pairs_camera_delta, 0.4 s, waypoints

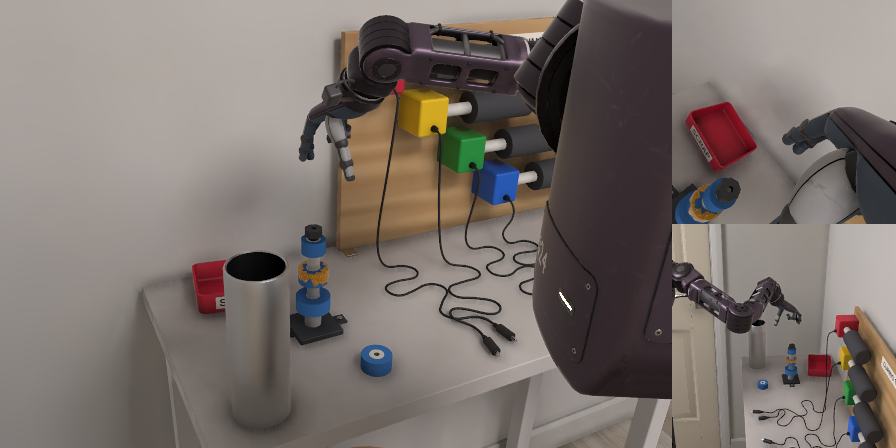R -13 -86 942, -2 90 44, -62 -36 70, 81, tips 13 -11 103, 20 89 104, 5 90 105, -9 34 56, -18 33 50. Base. Camera 642, 2 -89 -45

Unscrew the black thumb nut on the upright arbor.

position x=-10 y=+7 z=+8 rotation rx=+0.2 ry=+4.1 rz=+2.5 grip=-13 thumb thumb_x=+0 thumb_y=+11 thumb_z=+1 index index_x=+0 index_y=-14 index_z=+1 middle middle_x=+0 middle_y=-10 middle_z=+0 ring ring_x=+0 ring_y=+0 ring_z=+0 little little_x=+1 little_y=+0 little_z=+0 | base forward=+0 left=+0 turn_left=+0.0
